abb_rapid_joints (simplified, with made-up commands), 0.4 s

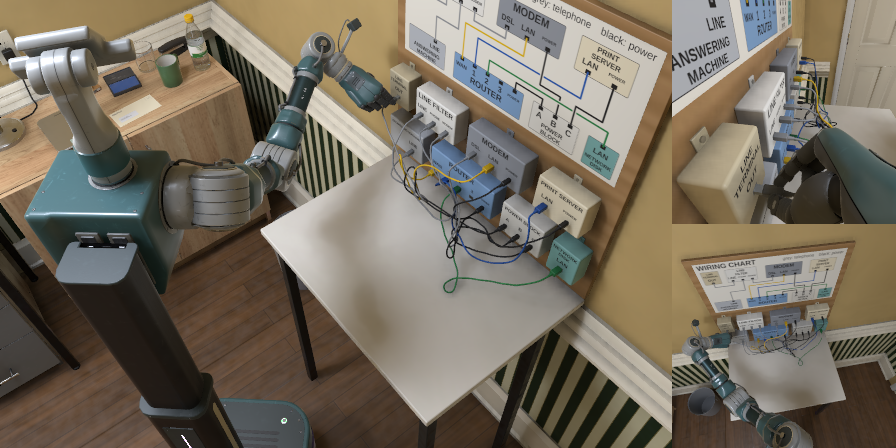R joints 52 2 16 63 -68 -104 123, 615 -442 261, 32 -53 -78, -83 -56 4, 1, tips 16 35 124, 17 56 126, 6 45 63, -10 43 56, -22 42 51. Torso joints 866. Base. Camera -626 -485 1248, 64 11 -76, 8 -99 -8
MoveAbsJ [51.6,2.4,16.1,62.7,-67.9,-104.2,122.7], v10, fine, tool0;
g_MoveTo 0.6;
Set_thumb [16.2,34.9,123.9];
Set_index [17.3,55.9,125.7];
Set_middle [6.5,45.1,62.8];
Set_ring [-9.9,43.5,55.6];
Set_little [-21.8,41.6,50.7];
Set_torso [866.0];
Set_base [0.0,0.0,0.0];

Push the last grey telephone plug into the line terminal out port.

MoveAbsJ [52.1,2.7,16.3,61.7,-67.7,-103.9,123.0], v10, fine, tool0;
g_MoveTo 0.5;
Set_thumb [20.2,54.0,116.8];
Set_index [20.1,33.9,115.8];
Set_ring [-10.0,42.9,55.7];
Set_little [-21.5,41.6,50.7];
